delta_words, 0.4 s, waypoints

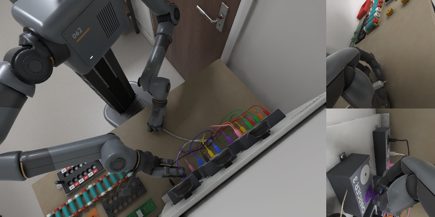R 4 669 9, 99 8 -10, -8 100 -5, 1, tips 17 37 123, 24 56 125, 6 54 124, -14 42 57. L -95 909 231, 15 98 -15, 40 8 91, 10, tips 17 -28 107, 26 -65 109, 6 -44 75, -13 -40 67. Base. Camera 911, -7 94 33, 100 8 0

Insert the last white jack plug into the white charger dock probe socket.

R right 5 up 1 near 8 tipnear 3 tipleft 4 close 1t506533483i498479489m500482489r500499501 L right 1 down 2 near 1 tipaway 0 open 2t500501500i500500499m500500500r500500500 B500500500
